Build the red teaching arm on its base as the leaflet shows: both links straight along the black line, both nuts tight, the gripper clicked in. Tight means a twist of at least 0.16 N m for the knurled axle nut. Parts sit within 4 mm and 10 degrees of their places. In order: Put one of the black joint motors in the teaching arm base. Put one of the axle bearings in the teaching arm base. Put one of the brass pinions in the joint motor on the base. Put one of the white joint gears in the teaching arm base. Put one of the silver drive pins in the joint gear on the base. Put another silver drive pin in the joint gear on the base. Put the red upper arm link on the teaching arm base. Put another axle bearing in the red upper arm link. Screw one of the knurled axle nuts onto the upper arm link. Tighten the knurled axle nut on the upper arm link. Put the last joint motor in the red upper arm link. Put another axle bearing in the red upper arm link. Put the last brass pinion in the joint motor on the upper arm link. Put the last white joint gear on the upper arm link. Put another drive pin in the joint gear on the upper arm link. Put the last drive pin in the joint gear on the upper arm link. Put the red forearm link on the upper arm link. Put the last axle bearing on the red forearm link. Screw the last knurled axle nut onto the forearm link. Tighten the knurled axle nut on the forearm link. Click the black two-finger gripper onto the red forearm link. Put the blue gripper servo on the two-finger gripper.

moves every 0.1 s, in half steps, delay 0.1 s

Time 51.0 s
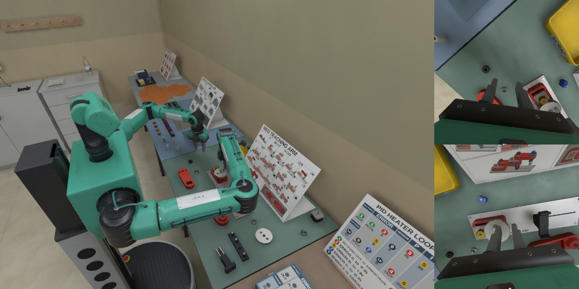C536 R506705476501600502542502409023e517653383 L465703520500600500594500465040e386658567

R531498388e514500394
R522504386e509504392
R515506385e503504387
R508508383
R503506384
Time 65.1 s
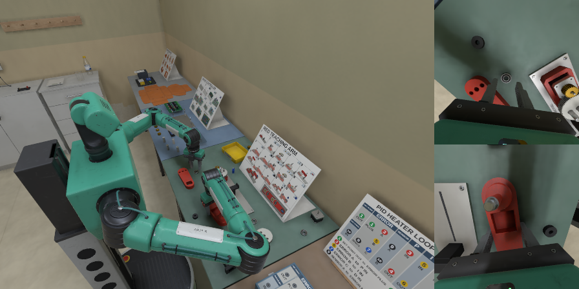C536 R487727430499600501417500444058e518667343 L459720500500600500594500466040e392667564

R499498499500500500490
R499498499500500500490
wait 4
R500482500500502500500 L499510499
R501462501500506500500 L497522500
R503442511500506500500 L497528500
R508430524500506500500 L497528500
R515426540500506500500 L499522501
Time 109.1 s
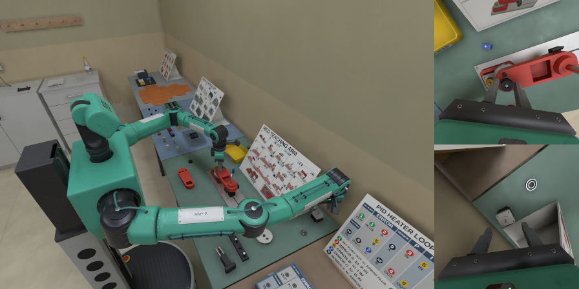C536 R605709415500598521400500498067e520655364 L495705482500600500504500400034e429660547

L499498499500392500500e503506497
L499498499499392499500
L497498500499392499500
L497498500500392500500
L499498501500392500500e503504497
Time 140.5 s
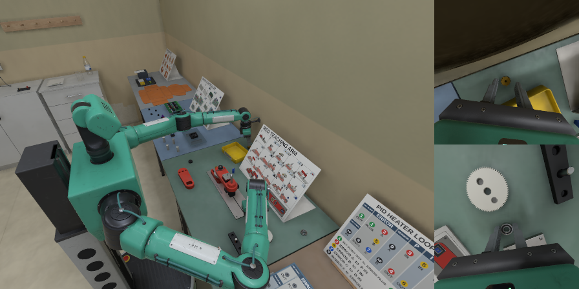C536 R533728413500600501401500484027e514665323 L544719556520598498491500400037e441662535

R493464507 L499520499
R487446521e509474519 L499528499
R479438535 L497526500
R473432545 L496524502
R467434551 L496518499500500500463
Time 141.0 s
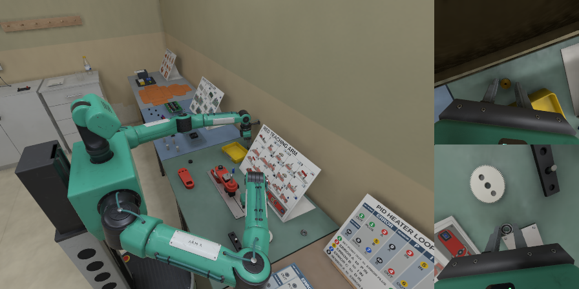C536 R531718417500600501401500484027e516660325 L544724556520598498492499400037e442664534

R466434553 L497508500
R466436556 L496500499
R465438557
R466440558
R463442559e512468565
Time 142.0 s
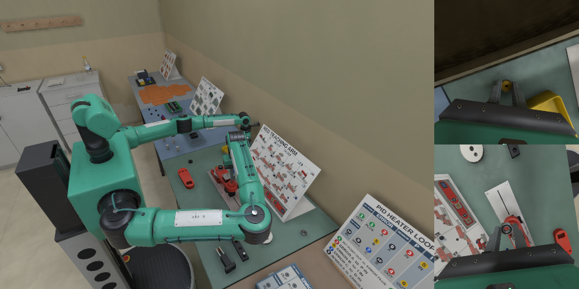C536 R513688447499600501401499483027e521647355 L544727556520598497492499400022e442666533

R482498526500500500500
R491506513
R497508503
hold
hold
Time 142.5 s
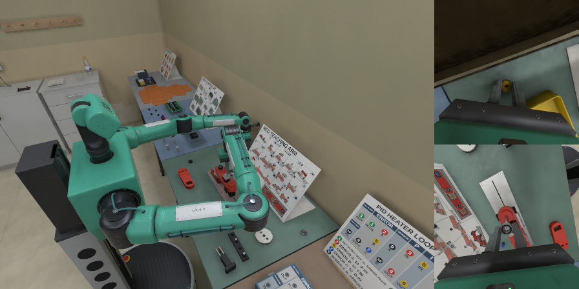C536 R509687454499600501401499483027e520646363 L544727556520598497492499400022e442666533

hold
hold
hold
R497498497
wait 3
R500500497
R500502497499500499500
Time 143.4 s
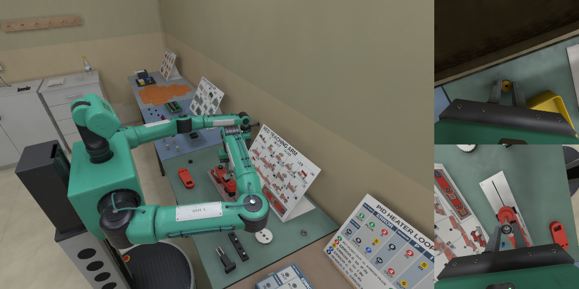C536 R509687454499600501401499483027e520646362 L544727556520598497492499400022e442666533

R500506497
R499508499
R499510499
R497510497
R497508497
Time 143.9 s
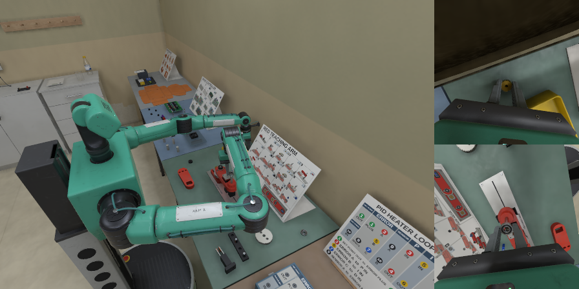C536 R509689453500600500401500483027e520647362 L544727556520598497492499400022e442666533

R499508499
R499506499
R499506499
R499504499
R500504497
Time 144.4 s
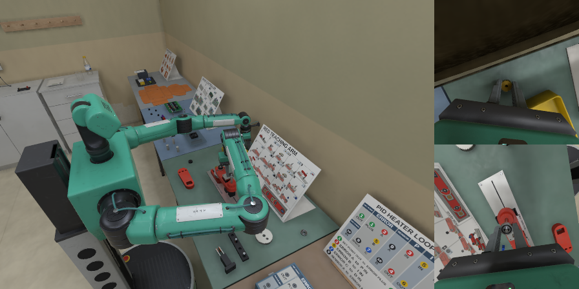C536 R509691453500600500401500483027e520648362 L544727556520598497492499400022e442666533

R500502497
R499502499
hold
hold
hold
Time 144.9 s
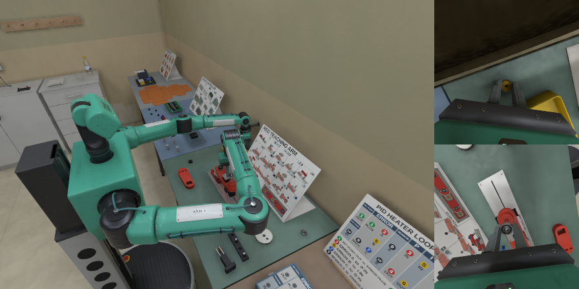C536 R509692453500600500401500483027e520649362 L544727556520598497492499400022e442666533

R499512499 L496482496500504500500
R499526499e501512499 L495464490500510500500
R500534497e500516500 L489444477500512500500
R498534496e500516500 L481436459500512500500
R497532497 L468434436500512500500
R497528497 L462440417500512500500
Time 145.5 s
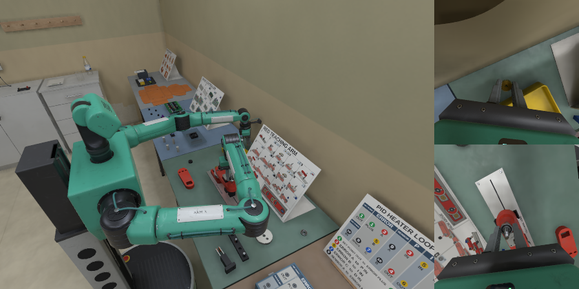C536 R510699453500600500401500483027e520651362 L542717552520598496485500401022e438662538

R499518499 L460444404500512500500e470482530
R500510497500500500515 L457450399497512500500e480482522
R500504497500500500509 L455456398497512500500e485486516
R500498497 L455462398499512501500
R500484494501504499500 L455464395499512501500
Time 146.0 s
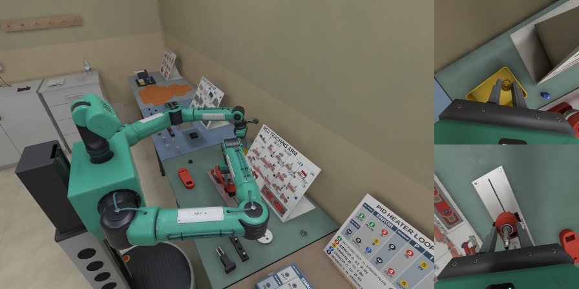C536 R510704453500600500401500483041e520654361 L532704529520598495474500403022e429658547

R504472487501508499500 L455466395499512501500
R515474465500510500500 L453468393497512500500
R529484440500510500540 L453472393497514500500e507490495
R542498417500512500540 L455474392499514501500
R548508406500512500540 L456474390500512500500
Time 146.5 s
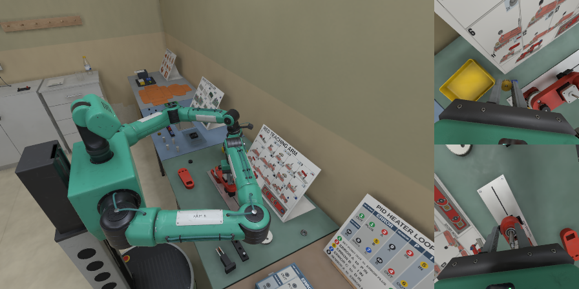C536 R513699447500600500401500490037e521652355 L521697503519598492464499407022e428656548

R549518401500510500526 L453478391500512500500
R549522401500510500500e482508403 L452482395499512501500
R547524403500510500500 L457488402499512501500
R547526403500510500500 L460494413500512500500
R546530404500510500500 L467502430499512499500
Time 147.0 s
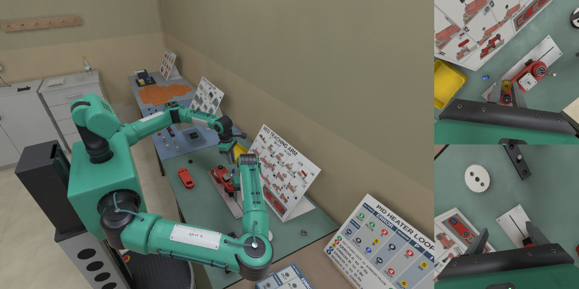C536 R526704422500600501400500499085e517654330 L510692476518598490454500411022e433654544

R546532407500510500500 L475506447497512500500
R544534416500510500500 L484510467499512501500
R537536426500512500500e475504447 L491512483500512500500
R527534443499512499500e481506464 L494508495
R519532461499510499500e488510478
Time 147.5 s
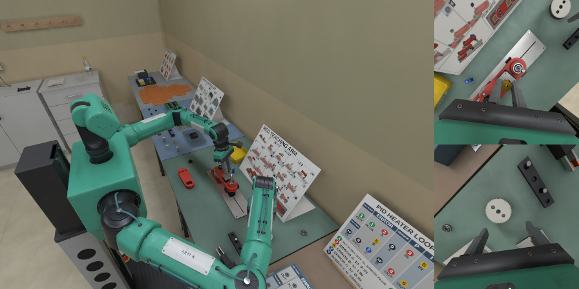C536 R539713399500600501400500509085e510657310 L505694463517598488445499417022e437656540

R509526478499510499500
R504518490500510500500
R500508497
hold
hold
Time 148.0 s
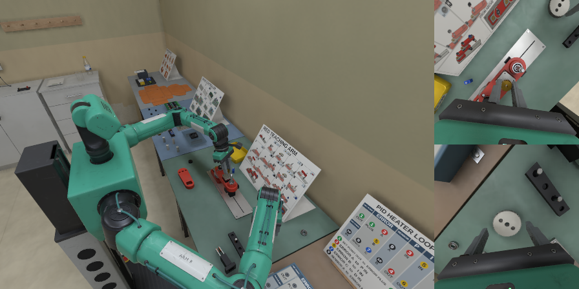C536 R542719393500600501401500517085e507659307 L505695463517598488444499417022e437656541

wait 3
R497496503 L499500501
L500500503
R497496503
hold
hold
L496498502
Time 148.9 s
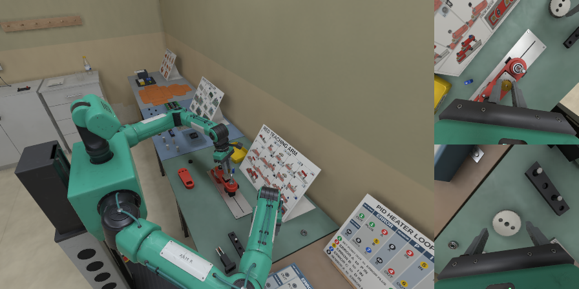C536 R542719393500600501401500517085e508659307 L505695463517598488444499417022e437657540

L493498502
L493498502500502500500
L494500500
L496504502
L497508500e500498500
L499508501
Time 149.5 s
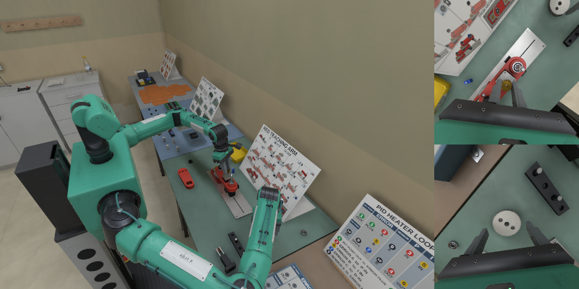C536 R542719393500600501401500517085e508659307 L504695463517598488443499418022e436657541

L499504501
L496504502
L496506502
L496510502
L497512500
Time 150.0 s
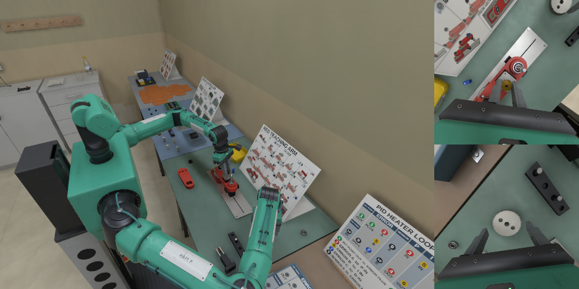C536 R542719393500600501401500517085e508659307 L504697463517598488443499418022e436657541

L497510500
L497510500
L497510500
L497508500
hold
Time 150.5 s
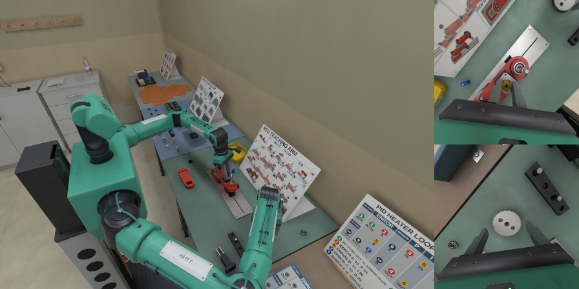C536 R542719393500600501401500517085e508659307 L504701463517598488443499418022e436659541

L496500502
hold
hold
R496510502 L497500500500500500515
R496522502 L497500500500500500509
R497530503501502499500
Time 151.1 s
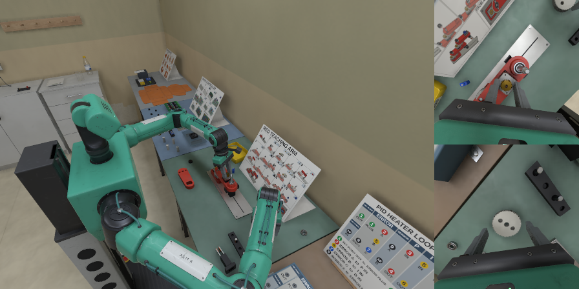C536 R542721394500600501401500517085e508659307 L504701463517598488443499418037e436659541

R499528501 L499498501
R497522500
R497516500
R499508501
hold
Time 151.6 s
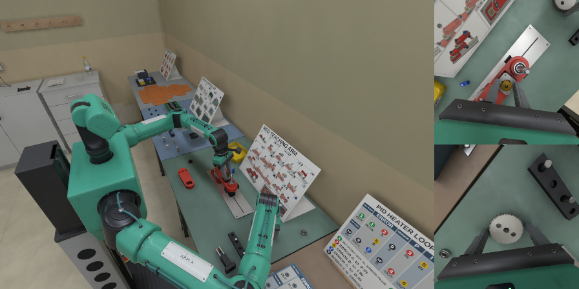C536 R542727394500600502402500518085e507662307 L504701463517598488443499418031e436659541

hold
R497496500500500500460
R497496500500500500460
R497498500500500500460
R497498500500500500490
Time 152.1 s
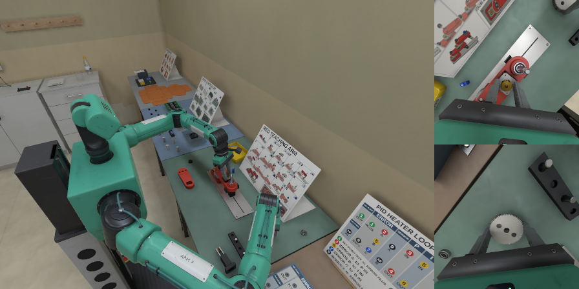C536 R542727394500600502402500518071e507662307 L504701463517598488443499418031e436659541

R499498501499500499490
R499498501499500499490
hold
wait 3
R497482500500490500500 L494484503
R496464504500478500500 L486470506
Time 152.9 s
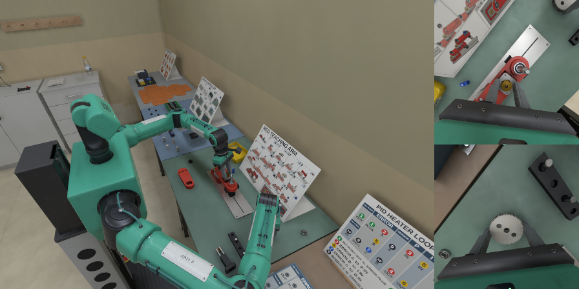C536 R542727394501600501402500518071e508662307 L504701463517598488443499418031e436659541

R491442516500470500500 L460472515501506501500
R482432529500464500500 L433486523504514504537
R474428544500462500500e519474530 L417502533506518505500
R470432554500460500500e523474543 L408512536505518507500
R468438563500460500500e525478550 L406520536505518507500
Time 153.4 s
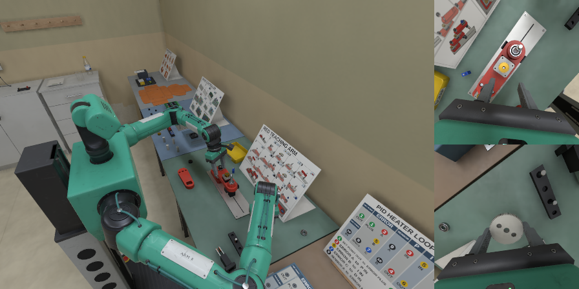C536 R539714399500600502400501491071e509658310 L493697467514598489437500422062e429657547

R465444566500462500500e525480553 L406524536505518507500
R464446567500462500500 L408526536506520505500
R461450567500460500500 L408530536506518505500
R461452570500460500500 L410530534506518505500
R460456571500462500500 L411534533505518507500e434508529
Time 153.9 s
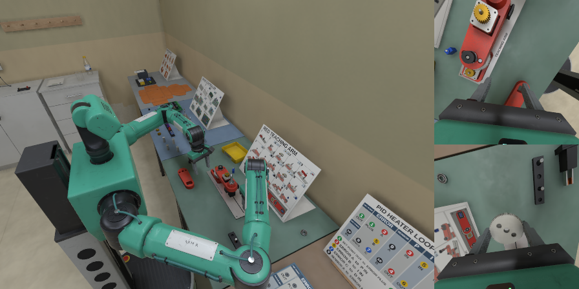C536 R530700416500600502410501457071e515652323 L469704477508599492425501434068e413660557

R461458573500462500500 L417538533506518505500e433508526
R461460573500462500500 L422540530506518505500e439508523
R461464573500462500500 L436540523506518505500
R460466574500462500500 L457536518507518504500
R459468576500460500500 L475528510507516504500
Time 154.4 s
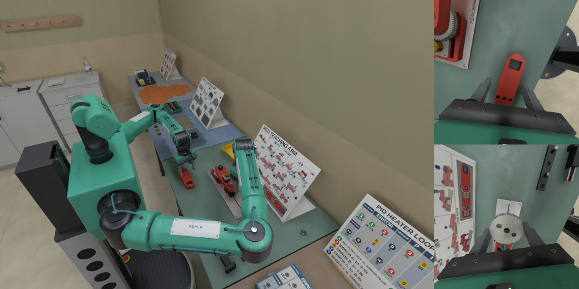C536 R520689434500600501430501428071e520648342 L449714484502600496415500447068e396662564

R458476573500462500500e504486579 L487520502506512503500
R465486563503464500500e501488568 L496508499503508503500
R473498548503470500500 L499502499
R483508528500476500500
R492510512500484500500
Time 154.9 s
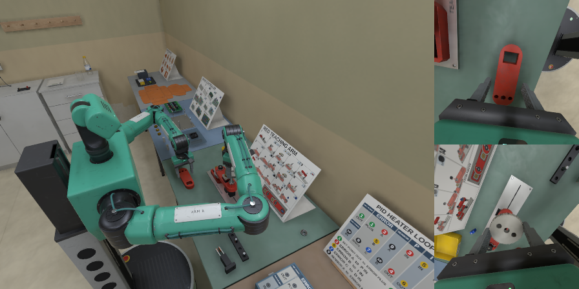C536 R510685452500600501457501410071e520644360 L446719486500600500411499455068e395664564

R496506502
R499502499
hold
R499498499500498500500
hold
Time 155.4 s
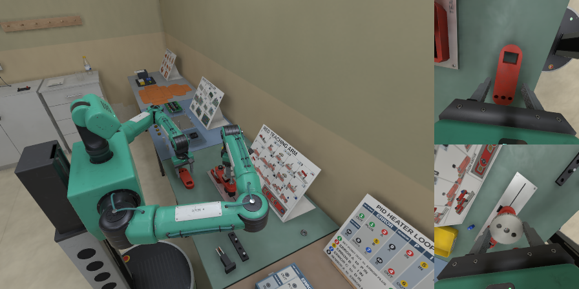C536 R509687454500600501463501407071e520646362 L446719486500600500411499455068e395664564

hold
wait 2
R500498494 L500498497
L500498494
R500498494
hold
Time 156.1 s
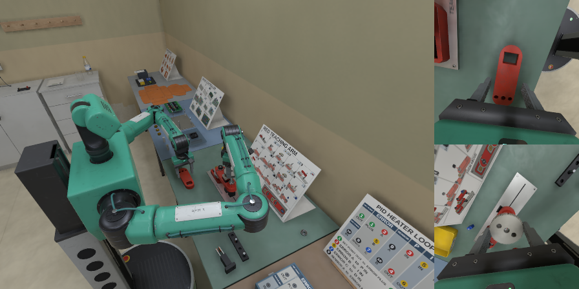C536 R510687453500600501464501407071e520646362 L446719485500600500411499455068e396664564

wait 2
R499500499
R497502497
R497504497
R499506499
R499510499
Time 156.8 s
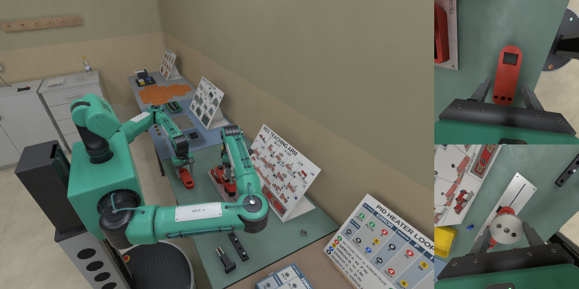C536 R509687453500600501464501407071e520646362 L446719485500600500411499455068e396664564

R499512499
R497510497
R499508499
R499506499
R499504499
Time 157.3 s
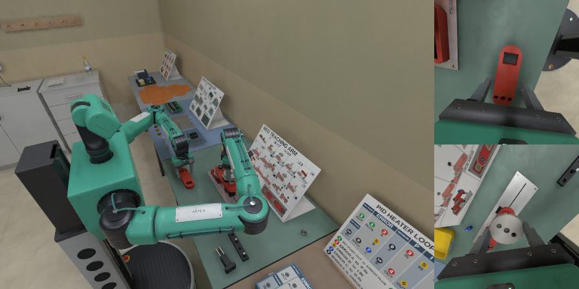C536 R509690453499600501464501407071e520648361 L446719485500600500411499455068e396664564

R499504499
R500504497
R499504499
R499502499
hold
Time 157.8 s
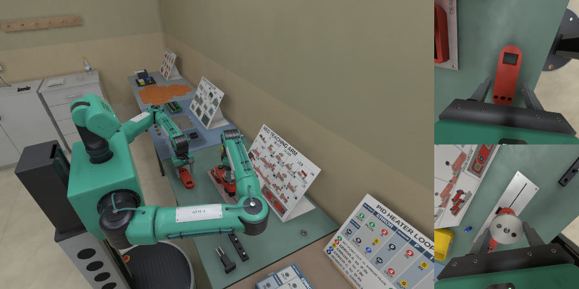C536 R509692453499600501464501407071e520648361 L446719485500600500411499455068e396664564

hold
R499508499
R499520499
R499526499
R499526499
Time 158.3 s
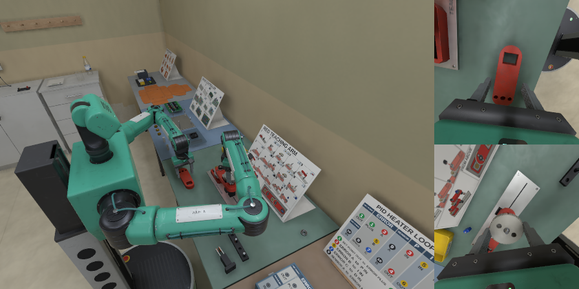C536 R509694453499600501464501407071e520650361 L446719485500600500411499455068e396664564

R497524497
R497524497
R499518499
R499512499500500500514
R499504499500500500509
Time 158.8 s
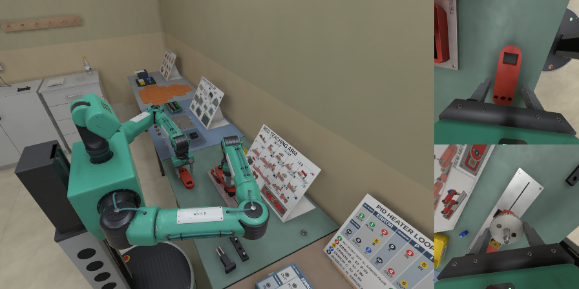C536 R509701453500600501464501407071e520653361 L446719485500600500411499455068e396664564

hold
hold
R500496497
R501482496e501486496
R505468491
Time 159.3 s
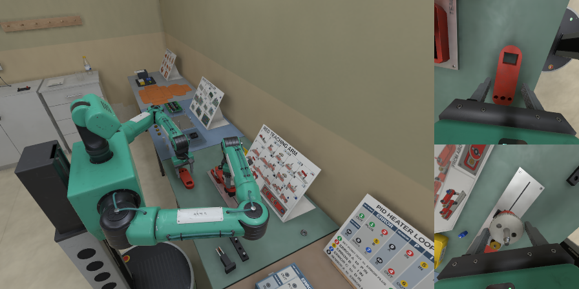C536 R509701453499600501464501407080e520654361 L446719485500600500411499455068e396664564

R521468471
R537478447500500500460
R547494424500500500460
R545504411500500500460
R538510405500500500474e490504407
